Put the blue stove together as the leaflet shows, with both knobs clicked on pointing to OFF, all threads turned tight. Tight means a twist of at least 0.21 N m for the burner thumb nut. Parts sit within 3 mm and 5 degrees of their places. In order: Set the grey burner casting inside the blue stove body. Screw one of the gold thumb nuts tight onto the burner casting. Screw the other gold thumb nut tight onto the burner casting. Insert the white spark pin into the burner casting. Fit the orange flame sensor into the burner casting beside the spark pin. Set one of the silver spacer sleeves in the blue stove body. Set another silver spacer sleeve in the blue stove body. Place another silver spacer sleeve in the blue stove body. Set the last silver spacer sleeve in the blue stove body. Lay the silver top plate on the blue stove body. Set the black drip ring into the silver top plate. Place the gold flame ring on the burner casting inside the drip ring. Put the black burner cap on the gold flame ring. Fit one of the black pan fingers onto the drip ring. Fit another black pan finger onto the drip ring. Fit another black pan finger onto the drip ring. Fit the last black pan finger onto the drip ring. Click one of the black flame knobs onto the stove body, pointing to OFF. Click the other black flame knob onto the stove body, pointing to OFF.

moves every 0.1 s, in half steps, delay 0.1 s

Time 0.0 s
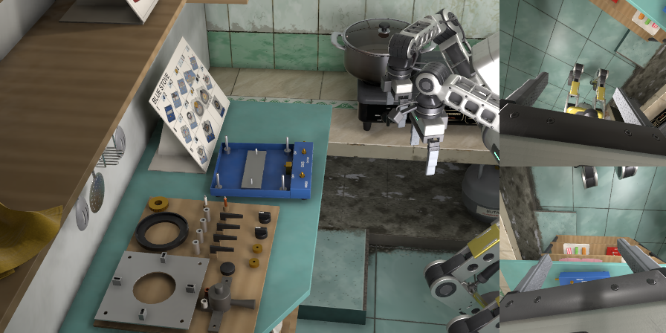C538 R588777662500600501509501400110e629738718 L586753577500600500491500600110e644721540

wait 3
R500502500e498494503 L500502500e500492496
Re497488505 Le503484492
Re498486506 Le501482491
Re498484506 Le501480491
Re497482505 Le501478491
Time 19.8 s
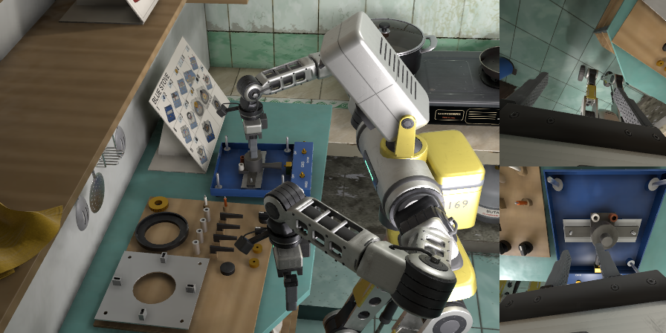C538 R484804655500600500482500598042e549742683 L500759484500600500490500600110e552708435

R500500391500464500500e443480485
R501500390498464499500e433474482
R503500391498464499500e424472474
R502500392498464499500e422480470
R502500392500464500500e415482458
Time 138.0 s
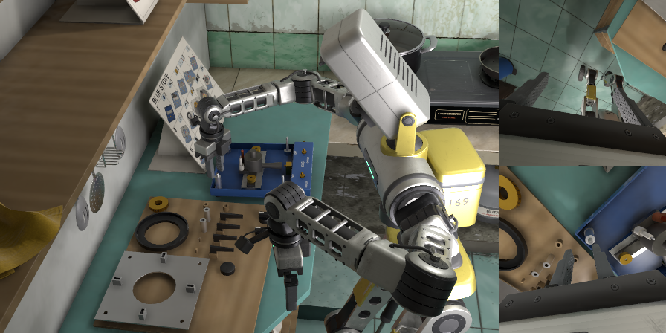C538 R456811645500600499561501579032e524757671 L500759484500600500490500600110e552707434

R477492401501504498500
R476502402
R478508403500502500500
R482518413500504500500
R484530428
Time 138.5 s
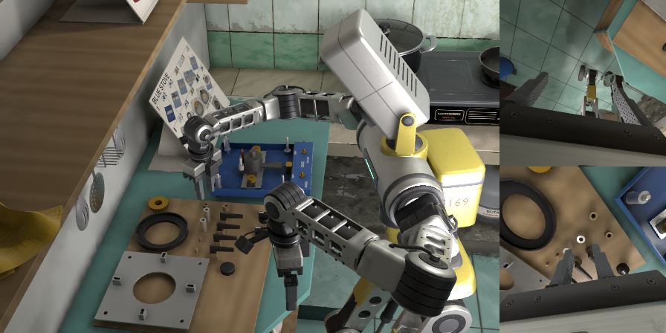C538 R449811617501600500564500577032e509763657 L500759484500600500490500600110e552707434

R488538452499504502500
R494538475
R498526492
hold
hold
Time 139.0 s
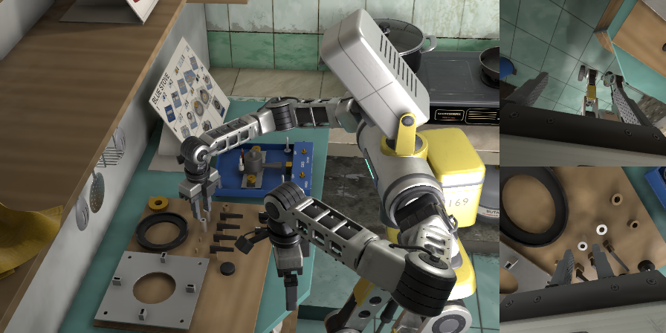C538 R447819610500600500565500576032e506766652 L500759484500600500490500600110e552707434

hold
R500516500
R501530498
R501538498
R500538500
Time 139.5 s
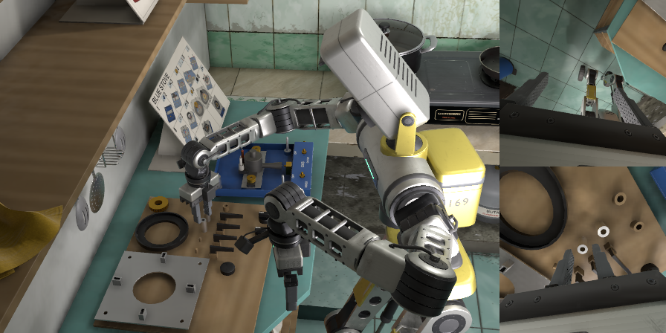C538 R447823610500600500565500576032e507768651 L500759484500600500490500600110e552707434

R500532500
R500520500
hold
R500502500
R500500500500500500480
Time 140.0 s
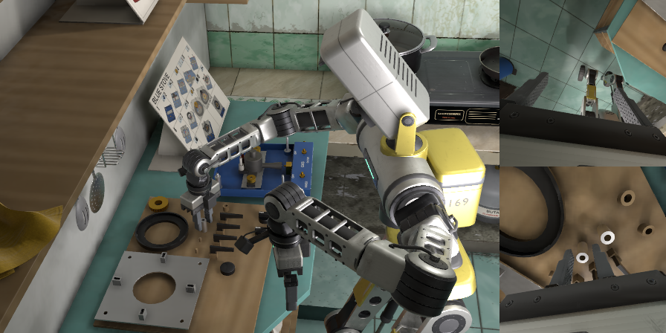C538 R447829610500600500565500576032e507770650 L500759484500600500490500600110e552707434

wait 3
R500500500500500500494
hold
hold
R500482500
R500462500
R503438507500498500500
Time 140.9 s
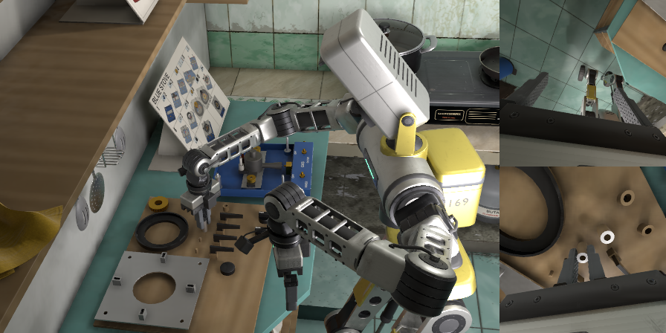C538 R447828610500600500565500576016e507770651 L500759484500600500490500600110e552707434

R511424516
R529424537499494497500
R544434558499492497500
R555454575500492500500
R562472582500490500500
